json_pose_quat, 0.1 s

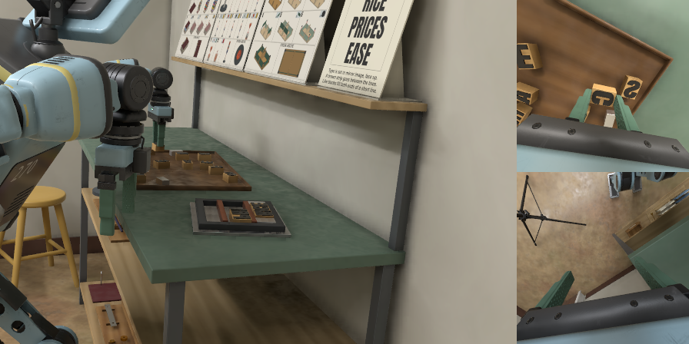R 380 -305 118, 0 0 -100, 0 100 0, 110. L 230 699 61, 0 1 -100, -49 87 1, 41. Base. Camera 625 -1198 410, -3 98 -22, 100 5 8
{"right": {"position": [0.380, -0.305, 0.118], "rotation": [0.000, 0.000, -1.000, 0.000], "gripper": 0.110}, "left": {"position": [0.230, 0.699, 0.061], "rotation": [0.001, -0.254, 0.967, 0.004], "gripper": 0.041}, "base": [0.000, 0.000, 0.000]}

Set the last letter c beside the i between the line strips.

{"left": {"position": [0.241, 0.678, 0.078], "rotation": [0.001, -0.277, 0.961, 0.004], "gripper": 0.031}}
